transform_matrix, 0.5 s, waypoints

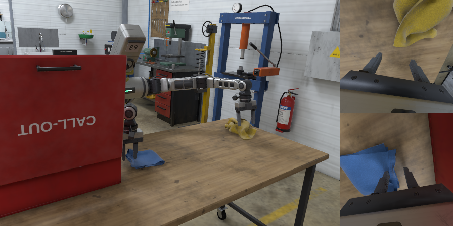R 461 -148 31, 0 0 -100, -13 -99 0, 40. L 511 547 105, 16 6 -98, 32 94 11, 76. Base. Camera 1470 -650 573, -78 55 -28, 56 83 5
right matrix: 0.992 -0.126 0.002 0.461 -0.126 -0.992 0.003 -0.148 0.002 -0.003 -1.000 0.031; gripper: 0.040
left matrix: -0.933 0.321 0.163 0.511 0.334 0.941 0.060 0.547 -0.134 0.110 -0.985 0.105; gripper: 0.076
base: 0.000 0.000 0.000

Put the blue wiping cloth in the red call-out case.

right matrix: 0.995 -0.103 0.003 0.463 -0.103 -0.994 0.046 -0.132 -0.002 -0.046 -0.999 0.033; gripper: 0.060
left matrix: -0.933 0.321 0.163 0.511 0.334 0.941 0.060 0.546 -0.134 0.110 -0.985 0.106
